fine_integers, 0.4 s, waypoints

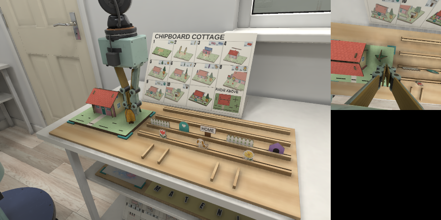R 388 -566 61, -1 0 -100, -3 -100 0, 2. Base. Camera -94 -961 382, 77 43 -47, 46 -89 -6
38804,-56563,6110,31375,-542,-128,210,0,0,0

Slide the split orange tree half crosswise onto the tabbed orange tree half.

38810,-56568,5900,31357,-441,-107,1211,-4,-19,1
